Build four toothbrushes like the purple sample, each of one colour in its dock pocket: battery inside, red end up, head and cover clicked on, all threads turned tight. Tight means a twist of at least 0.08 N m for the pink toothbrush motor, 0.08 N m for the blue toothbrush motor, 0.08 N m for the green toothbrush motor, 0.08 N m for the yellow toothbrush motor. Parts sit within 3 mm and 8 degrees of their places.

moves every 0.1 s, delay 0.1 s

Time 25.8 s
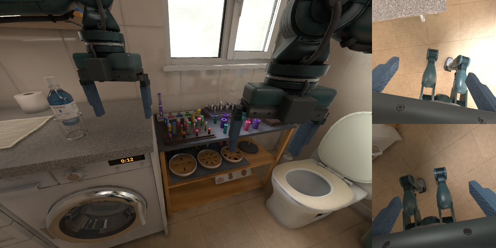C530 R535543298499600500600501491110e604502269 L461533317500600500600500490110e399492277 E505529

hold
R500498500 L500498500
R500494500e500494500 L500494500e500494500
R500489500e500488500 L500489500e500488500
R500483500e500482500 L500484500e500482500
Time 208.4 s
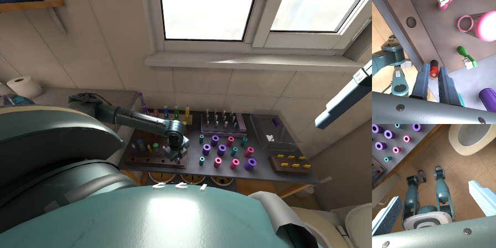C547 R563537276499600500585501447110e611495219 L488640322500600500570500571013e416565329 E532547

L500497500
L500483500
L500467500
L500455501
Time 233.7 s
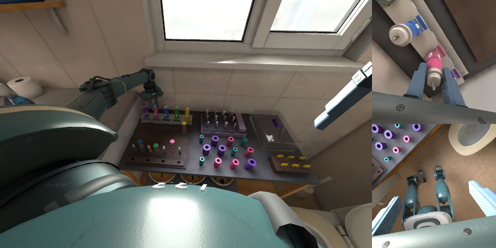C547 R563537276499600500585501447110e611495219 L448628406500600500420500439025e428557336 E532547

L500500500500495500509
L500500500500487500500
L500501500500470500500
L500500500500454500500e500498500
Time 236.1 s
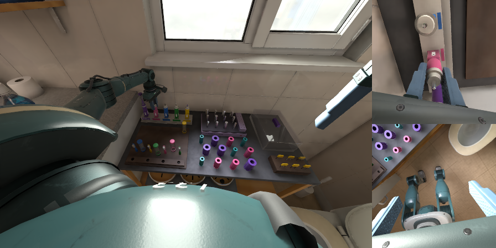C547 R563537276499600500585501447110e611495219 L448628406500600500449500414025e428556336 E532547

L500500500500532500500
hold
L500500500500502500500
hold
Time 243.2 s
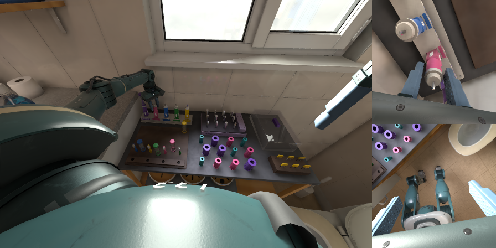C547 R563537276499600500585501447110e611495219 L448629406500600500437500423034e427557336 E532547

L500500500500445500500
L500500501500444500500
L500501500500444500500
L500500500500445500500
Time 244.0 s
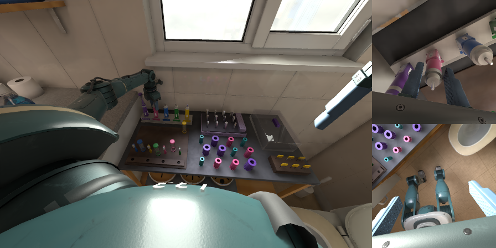C547 R563537276499600500585501447110e611495219 L448629407500600500572500430034e428558336 E532547

hold
L500500500500508501487
L500500500500518501500e500495501
L500500500500533500500
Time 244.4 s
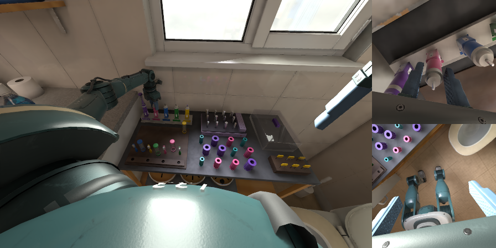C547 R563537276499600500585501447110e611495219 L448629407500600500570500429031e428558336 E532547

L500499500500546500500
L500499500500553500500
L500500500500554500500
L500500500500554500500
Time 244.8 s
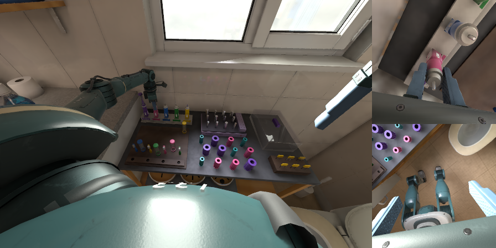C547 R563537276499600500585501447110e611495219 L448629406500600500516500401025e428557336 E532547

L500500500500554501500
L500500500500554501500
L500500500500550500500
L500500500500532500500
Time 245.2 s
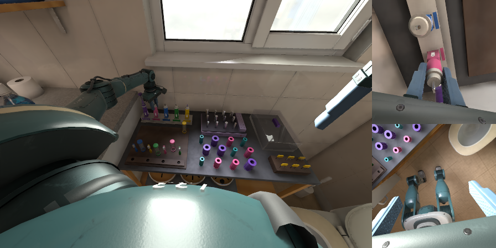C547 R563537276499600500585501447110e611495219 L448629406500600500441500419025e428557336 E532547

hold
L500499500500502500500
hold
hold
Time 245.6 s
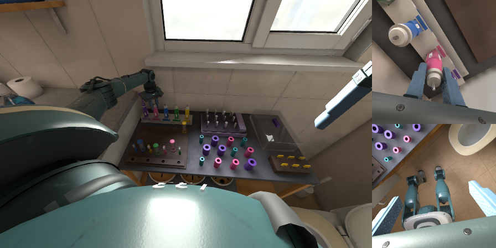C547 R563537276499600500585501447110e611495219 L448629406500600500421500439025e428557336 E532547

hold
hold
L500500500500494500510e500496501
L500501500500486500509
L500500500500470500500
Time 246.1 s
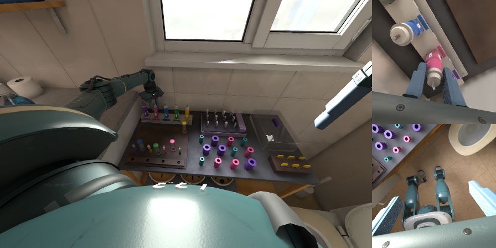C547 R563537276499600500585501447110e611495219 L448629407500600500424500435031e428557336 E532547

L500501500500454500500
L500500500500446500500
L500500500500445500500
L500500500500445500500
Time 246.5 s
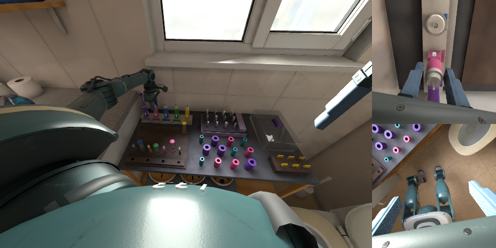C547 R563537276499600500585501447110e611495219 L448629407500600500481500402034e428557336 E532547

L500501500500445500500e500498499
L500500500501444499500
L500499500501448499500
L500500499500467500500
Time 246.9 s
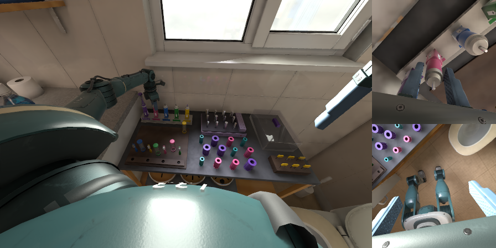C547 R563537276499600500585501447110e611495219 L448629407500600501558500419034e428557336 E532547

hold
hold
hold
L500500500500508500487
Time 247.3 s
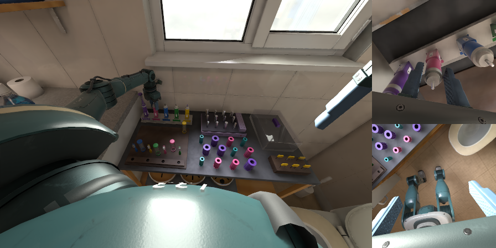C547 R563537276499600500585501447110e611495219 L448629406500600500573500432034e428557336 E532547

L500500500500518500500
L500500500500533500500
L500500500500546500500
L500500500500553500500
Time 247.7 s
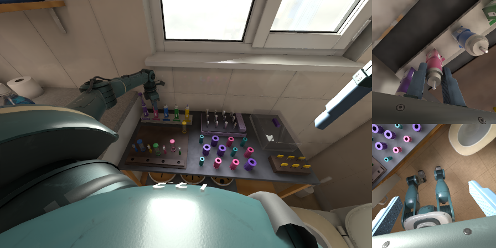C547 R563537276499600500585501447110e611495219 L448629406500600500545500411025e427557336 E532547

L500500501500554500500e501497501
L500500501500555501500
L500500500500555501500
L500500500500554500500
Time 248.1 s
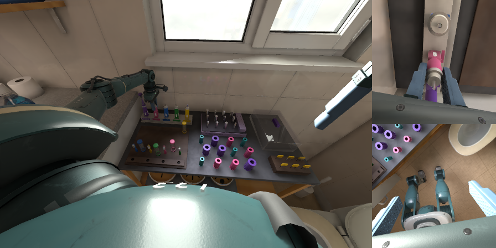C547 R563537276499600500585501447110e611495219 L448629406500600500467500406025e428557336 E532547

L500500500500550500500
L500500500500532500500
L500499500500512500500
L500499500500502500500
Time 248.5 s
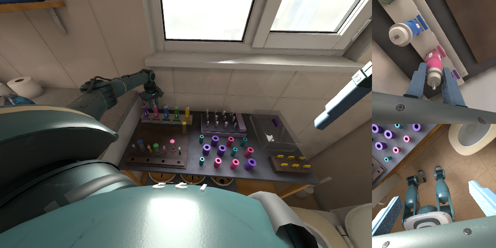C547 R563537276499600500585501447110e611495219 L448629406500600500421500439025e428557336 E532547

hold
hold
hold
L500500500500494500510
L500501500500486500509
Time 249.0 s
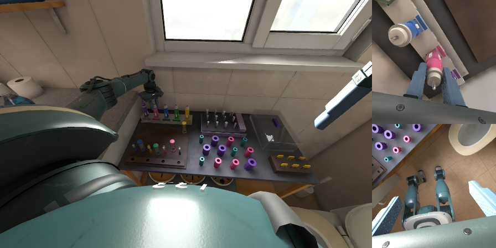C547 R563537276499600500585501447110e611495219 L448629406500600500421500438026e428557336 E532547

L500501500500470500500
L500500500500454500500e501499501
L500500500500446499500
L500500500501445499500
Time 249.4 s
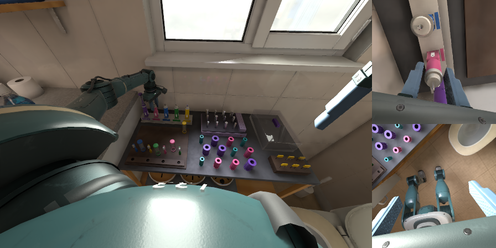C547 R563537276499600500585501447110e611495219 L448629406500600500461500408034e428557336 E532547

L500501500500444500500
L500500500500444500500e501498501
L500500500500445500500
L499499500500449500500
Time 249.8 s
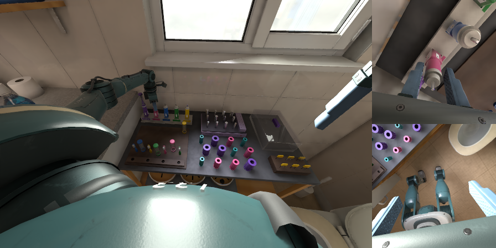C547 R563537276499600500585501447110e611495219 L448629406500600500541500409034e428557336 E532547

L500500500500468500500
L500500500500488500500
hold
hold
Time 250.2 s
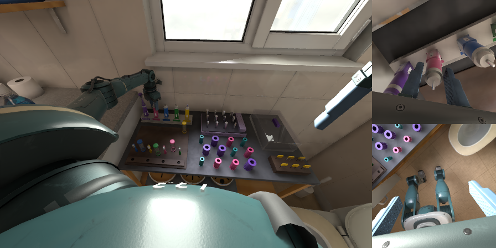C547 R563537276499600500585501447110e611495219 L448629406500600500573500432034e428557336 E532547

L500500500500508500487
L500500500500518500500
L500500500500533500500
L500500500500546500500
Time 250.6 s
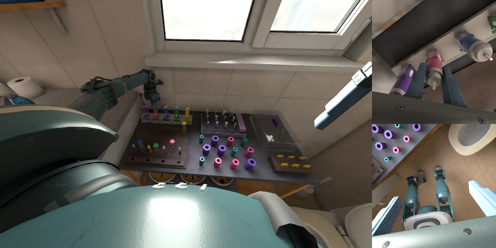C547 R563537276499600500585501447110e611495219 L448629406500600500552500415025e428558336 E532547

L500500500500553500500
L500500500500554500500e500497502
L500500500500554500500
L500500500500554500500
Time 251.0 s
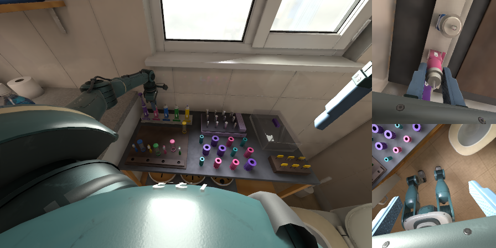C547 R563537276499600500585501447110e611495219 L448629406500600500487500401025e428557336 E532547

L500500500500554500500
L501500500500550501500
L501500500500532500500
L500500500500512500500
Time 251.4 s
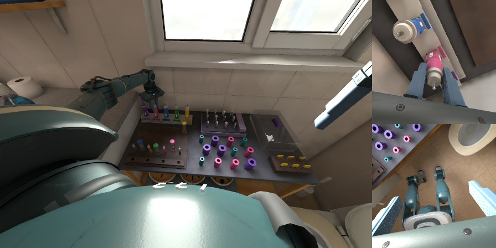C547 R563537276499600500585501447110e611495219 L448629406500600500423500436025e428557336 E532547

hold
hold
L500500500500494500510
L500500500500486500509
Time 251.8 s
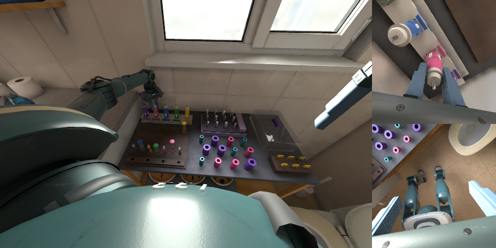C547 R563537276499600500585501447110e611495219 L448629406500600500421500438025e428557336 E532547

L500500500500470500500
L500500500500454500500e500497500
L500500500501446499500
L500500500501445499500
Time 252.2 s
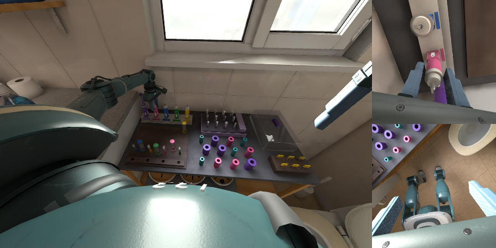C547 R563537276499600500585501447110e611495219 L448629407500600500462500408034e428557336 E532547

L500500500500445500500
L500500500499444500500
L500500500500444500500
L500500500500449500500
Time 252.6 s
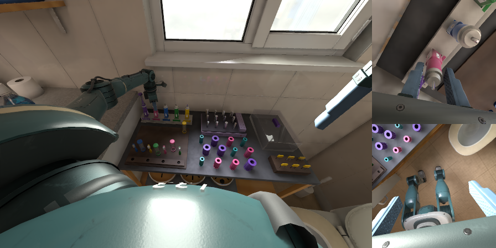C547 R563537276499600500585501447110e611495219 L448629407500600500541500409034e428557336 E532547

L500500500500467499500
hold
hold
hold
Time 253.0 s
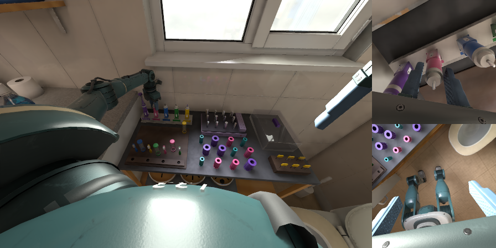C547 R563537276499600500585501447110e611495219 L448629407500600500573500432034e428558336 E532547

L500500500500508500487
L500500500500518501500e500495501
L500500500500533501500
L500499500500546500500
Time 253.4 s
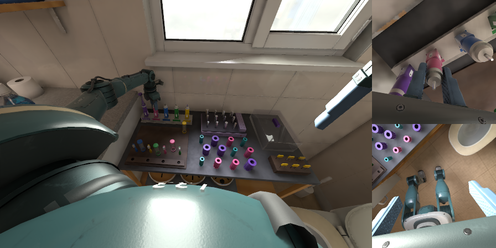C547 R563537276499600500585501447110e611495219 L448629406500600500559500419025e428557336 E532547

L500500500500553500500
L500500500500554500500
L500500500500554500500
L500499500500554500500
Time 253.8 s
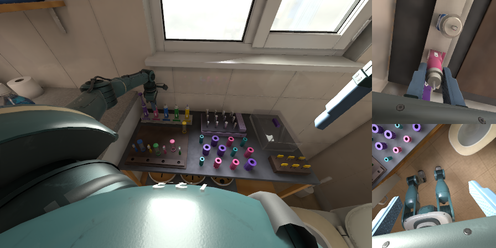C547 R563537276499600500585501447110e611495219 L448629406500600500477500403025e428557336 E532547

L500499500500554500500
L500500500500551500500
L501500500500532500500e501497501
L501500500500512500500
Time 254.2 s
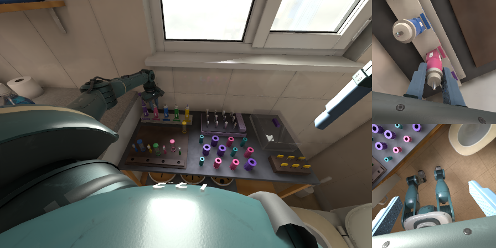C547 R563537276499600500585501447110e611495219 L448629406500600500423500436025e428558336 E532547

hold
hold
L500500500500494500510
L500500500500486500509
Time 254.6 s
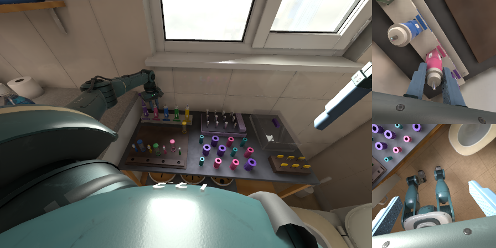C547 R563537276499600500585501447110e611495219 L448629406500600500421500439025e428557336 E532547

L500500500500469500500
L500501500500454500500
L500500500500446499500
L500500500500445499500
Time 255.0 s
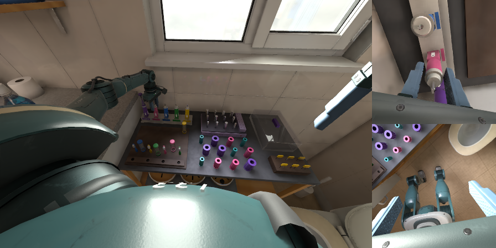C547 R563537276499600500585501447110e611495219 L448630407500600500462500408034e428557336 E532547

L499500500500445500500e499497500
L500500500500444500500
L500499500500444500500
L500500499500449500500
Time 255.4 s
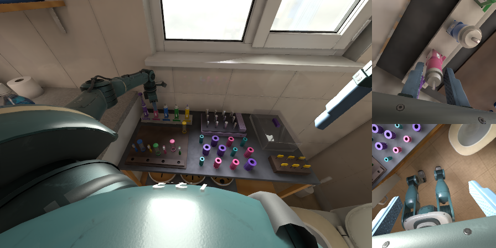C547 R563537276499600500585501447110e611495219 L448629407500600500541500409034e428557336 E532547

L500501500500467500500
hold
L500500500
hold
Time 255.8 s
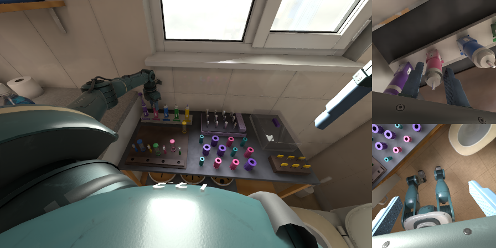C547 R563537276499600500585501447110e611495219 L448629407500600500573500432034e428557336 E532547

L500500500500501500487
L500500500500508500500
L500500500500516500500
L500500500500526500500
L500500500500533500500
